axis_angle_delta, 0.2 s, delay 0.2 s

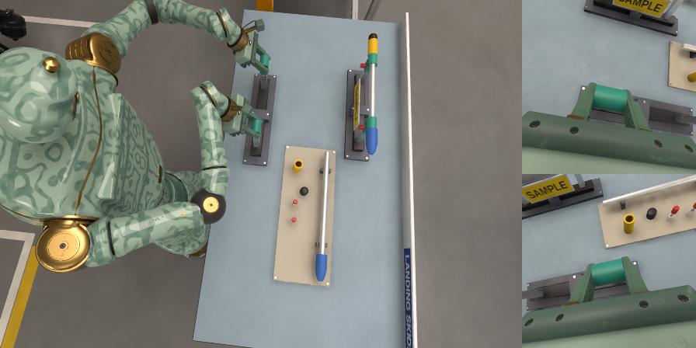R 475 121 1039, 64 -10 -76, -15 -99 0, 40. L 512 359 1037, 63 -9 -77, -15 -99 -1, 40. Base. Camera 470 -287 1933, 1 27 -96, 100 -4 0

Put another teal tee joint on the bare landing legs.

right position: 0.0 -0.1 -1.0; rotation: -0.38 -0.92 0.09 0.1; gripper: 3.0
left position: -0.1 -0.2 -1.0; rotation: -0.97 0.23 0.00 0.4; gripper: 2.9
base: 0.0 0.0 0.0
